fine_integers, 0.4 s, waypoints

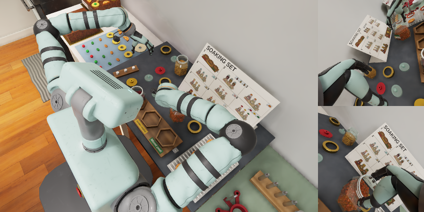R 440 43 992, 0 0 -100, 100 6 0, 56, tips 13 7 105, 18 77 107, 3 74 105. L 458 367 1053, 0 -1 -100, -76 65 0, 75, tips 12 5 104, 18 -83 105, 3 -83 105. Base. Camera 65 -283 1745, 33 42 -84, 80 -59 2
44012,4346,99223,21497,22844,-10,5555,1309,743,10491,1776,7698,10745,290,7418,10542,45809,36656,105286,13197,-28483,90,7528,1236,467,10424,1794,-8294,10522,345,-8348,10508,0,0,0

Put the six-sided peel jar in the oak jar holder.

42621,3635,99460,17819,25849,-30,4135,1391,3268,10061,1742,6726,10859,334,6220,10360,45767,36686,105296,13201,-28486,81,7539,1237,569,10464,1797,-8285,10526,352,-8350,10594,39,-24,7
